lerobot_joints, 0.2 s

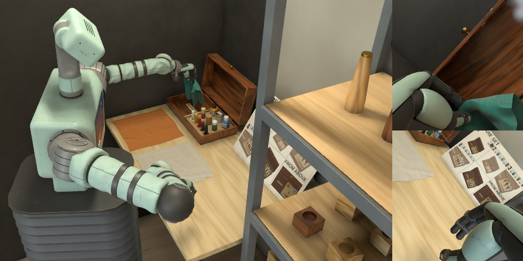R joints 81 51 -105 134 39 -69 110, 339 -69 142, 0 0 -100, 82 58 0, 27, tips 13 20 104, 18 59 105, 3 59 105. L joints -9 59 20 84 46 -40 38, 419 691 178, 34 21 -92, -77 -51 -40, 0, tips 13 -30 105, 18 -42 106, 4 -41 105. Torso joints 300. Base. Camera 313 -1149 1218, 5 81 -59, 100 -6 0
{"right_j1.pos": 81.3, "right_j2.pos": 51.3, "right_j3.pos": -105.5, "right_j4.pos": 134.5, "right_j5.pos": 39.1, "right_j6.pos": -69.1, "right_j7.pos": 110.3, "right_grip.pos": 33, "right_thumb_x.pos": 12.8, "right_thumb_y.pos": 19.7, "right_thumb_z.pos": 104.0, "right_index_x.pos": 17.6, "right_index_y.pos": 58.7, "right_index_z.pos": 105.1, "right_middle_x.pos": 3.5, "right_middle_y.pos": 59.0, "right_middle_z.pos": 105.4, "left_j1.pos": -8.6, "left_j2.pos": 58.6, "left_j3.pos": 19.8, "left_j4.pos": 84.1, "left_j5.pos": 45.9, "left_j6.pos": -40.2, "left_j7.pos": 38.4, "left_grip.pos": 0, "left_thumb_x.pos": 12.6, "left_thumb_y.pos": -29.9, "left_thumb_z.pos": 104.6, "left_index_x.pos": 18.3, "left_index_y.pos": -42.3, "left_index_z.pos": 105.6, "left_middle_x.pos": 3.5, "left_middle_y.pos": -41.4, "left_middle_z.pos": 104.8, "t1.pos": 299.5, "forward.pos": 0.0, "left.pos": 0.0, "turn_left.pos": 0.0}

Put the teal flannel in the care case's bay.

{"right_j1.pos": 81.3, "right_j2.pos": 51.3, "right_j3.pos": -105.5, "right_j4.pos": 134.5, "right_j5.pos": 39.1, "right_j6.pos": -69.1, "right_j7.pos": 110.3, "right_grip.pos": 33, "right_thumb_x.pos": 12.7, "right_thumb_y.pos": 19.6, "right_thumb_z.pos": 104.0, "right_index_x.pos": 17.5, "right_index_y.pos": 59.1, "right_index_z.pos": 105.1, "right_middle_x.pos": 3.8, "right_middle_y.pos": 59.1, "right_middle_z.pos": 105.2, "left_j1.pos": -3.7, "left_j2.pos": 57.9, "left_j3.pos": 17.2, "left_j4.pos": 78.2, "left_j5.pos": 43.4, "left_j6.pos": -35.5, "left_j7.pos": 35.3, "left_grip.pos": 0, "left_thumb_x.pos": 15.6, "left_thumb_y.pos": -57.8, "left_thumb_z.pos": 91.7, "left_index_x.pos": 15.2, "left_index_y.pos": -23.1, "left_index_z.pos": 95.5, "left_middle_x.pos": 4.3, "left_middle_y.pos": -33.6, "left_middle_z.pos": 99.9, "t1.pos": 299.5, "forward.pos": 0.0, "left.pos": 0.0, "turn_left.pos": 0.0}
